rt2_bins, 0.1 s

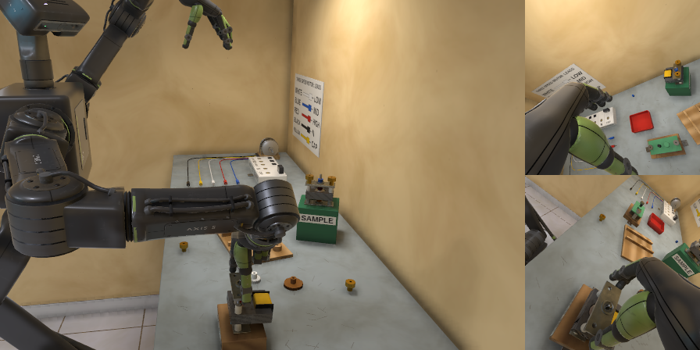R 392 -438 112, -7 4 -100, 9 100 3, 81, tips 14 -5 125, 23 96 127, 6 86 125, -10 43 56, -22 42 51. L 423 56 515, 0 0 -100, -99 -14 0, 96, tips 15 12 123, 21 -106 124, 4 -106 125, -13 -107 122, -28 -104 102. Base. Camera 234 -1060 530, 28 91 -32, 96 -29 2

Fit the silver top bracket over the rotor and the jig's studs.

0 128 128 127 128 128 128 79 128 128 128 128 128 128 128 128 128 128 128 128 128 128 128 128 128 128 128 128 128 0 128 128 128 128 128 128 128 128 128 128 128 128 128 128 128 128 128 128
